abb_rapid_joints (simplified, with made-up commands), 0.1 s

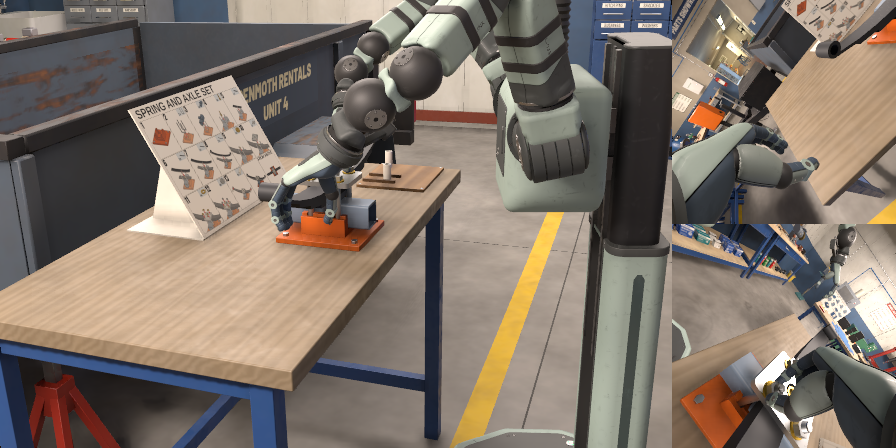R joints 151 36 23 119 4 -33 -82, 420 -124 940, 1 4 -100, 14 99 4, 5, tips 12 27 104, 14 52 105, 6 38 53, -9 36 47. L joints 168 10 -44 116 -36 -22 -37, 432 380 998, 0 0 -100, -97 25 0, 40, tips 37 -22 103, 17 -75 105, 6 -75 107, -11 -74 102. Torso joints 634. Base. Camera 279 1467 1388, 10 -94 -34, -99 -10 -3
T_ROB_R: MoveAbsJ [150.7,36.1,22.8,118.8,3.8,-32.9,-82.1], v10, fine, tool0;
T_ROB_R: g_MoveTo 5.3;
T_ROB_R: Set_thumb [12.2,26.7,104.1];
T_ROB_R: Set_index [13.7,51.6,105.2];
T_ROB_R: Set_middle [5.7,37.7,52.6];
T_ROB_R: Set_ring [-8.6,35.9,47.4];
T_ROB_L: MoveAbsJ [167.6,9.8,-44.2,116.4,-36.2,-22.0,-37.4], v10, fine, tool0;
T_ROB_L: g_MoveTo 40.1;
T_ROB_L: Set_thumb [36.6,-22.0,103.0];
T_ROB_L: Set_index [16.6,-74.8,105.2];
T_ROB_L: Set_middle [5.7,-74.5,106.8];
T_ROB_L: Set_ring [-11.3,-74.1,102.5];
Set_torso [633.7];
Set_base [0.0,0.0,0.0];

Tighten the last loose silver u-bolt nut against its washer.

T_ROB_R: MoveAbsJ [150.7,36.1,22.8,118.7,3.9,-33.0,-82.1], v10, fine, tool0;
T_ROB_R: g_MoveTo 0.0;
T_ROB_R: Set_thumb [21.1,59.8,87.0];
T_ROB_R: Set_index [19.1,21.1,88.7];
T_ROB_R: Set_ring [-8.6,35.9,47.3];
T_ROB_L: MoveAbsJ [167.6,9.8,-44.1,116.3,-36.2,-22.0,-37.4], v10, fine, tool0;
T_ROB_L: g_MoveTo 39.9;
T_ROB_L: Set_thumb [36.7,-21.9,102.9];
T_ROB_L: Set_index [16.2,-74.0,105.1];
T_ROB_L: Set_middle [6.0,-73.6,106.6];
T_ROB_L: Set_ring [-11.2,-74.7,102.5];
